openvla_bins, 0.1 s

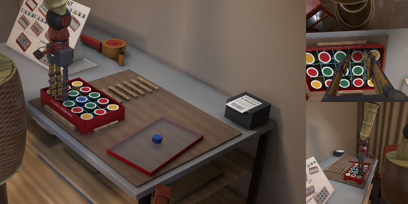R -326 -32 1741, -7 87 49, -67 -40 63, 43. Base. Camera 913, 7 -87 -49

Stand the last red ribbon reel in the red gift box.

133 121 122 128 130 129 97 128 128 128
